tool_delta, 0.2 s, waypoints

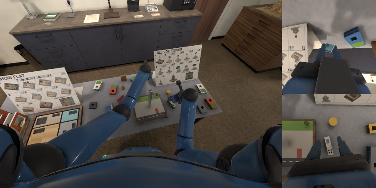R 239 645 405, -9 87 49, 92 -12 38, 54. L 50 657 612, 10 87 49, -98 1 18, 25. Base. Head 0 56. Camera 740, 0 83 56, 100 0 0

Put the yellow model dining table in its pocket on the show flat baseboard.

R536516525511504495500 L487530466496500493475 B500500500
